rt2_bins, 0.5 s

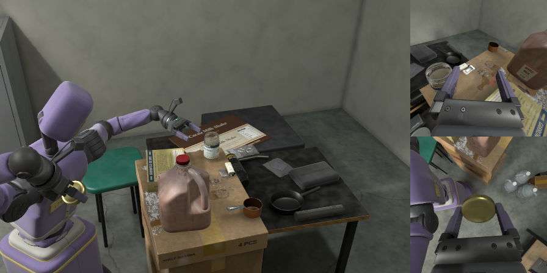R 348 -139 951, 3 55 -83, 99 -10 -3, 61. L 295 509 752, 98 -8 -19, -8 -100 3, 68. Camera 1018 -683 1622, -41 74 -53, 87 49 1

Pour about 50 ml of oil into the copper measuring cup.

0 123 113 115 95 149 79 62 108 190 92 132 129 147 0
